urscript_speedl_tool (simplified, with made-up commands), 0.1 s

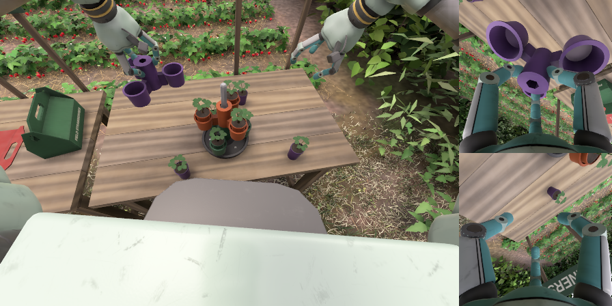R 240 310 496, -28 89 35, -55 -45 71, 82, tips 0 -49 147, 42 24 147, -42 24 147. L -249 301 467, 5 95 31, -16 31 -94, 42, tips 0 28 145, 25 -15 146, -26 -14 146. Base. Camera 612, 0 87 50, 100 0 0

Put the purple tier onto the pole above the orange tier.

right: speedl(in_tool([-0.002, -0.002, 0.000, 0.00, 0.00, 0.00]), a=5)
right: rq_move(108)
right: set_thumb([0.000, 0.000, 0.000])
right: set_index([0.000, 0.000, 0.000])
right: set_middle([0.000, 0.000, 0.000])
left: speedl(in_tool([0.183, -0.039, -0.129, 0.00, -0.04, -0.10]), a=5)
left: rq_move(205)
left: set_thumb([0.000, 0.000, 0.000])
left: set_index([0.000, 0.000, 0.000])
left: set_middle([0.000, 0.000, 0.000])
set_base([0.000, 0.000, 0.00])
